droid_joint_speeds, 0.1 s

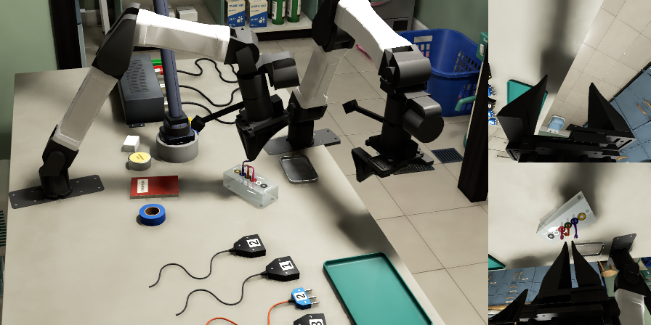R joints 68 31 71 65 85 -19, 216 95 93, 0 25 -97, -100 4 1, 8. L joints 0 24 77 79 89 4, 398 293 112, 0 -2 -100, -6 100 -2, 75. Camera 1411 -442 889, -78 34 -53, 39 92 2

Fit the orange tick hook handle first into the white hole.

[0.00, 0.00, 0.04, -0.03, 0.00, 0.00, 0.89, 0.00, 0.00, 0.00, 0.00, 0.00, 0.00, 0.00]
